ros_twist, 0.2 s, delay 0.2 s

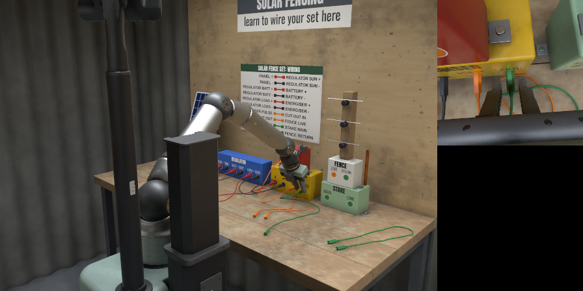R 73 -722 59, 0 -49 -87, -100 0 0, 25. Base. Camera -844 588 630, 71 -66 -24, -68 -73 -1

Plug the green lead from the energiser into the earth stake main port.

twist: {linear: {x: -0.035, y: 0.213, z: 0.040}, angular: {x: 0.02, y: 0.03, z: -1.48}}
gripper: {position: 0.025}
cmd_vel: {linear: {x: 0.000, y: 0.000}, angular: {z: 0.00}}
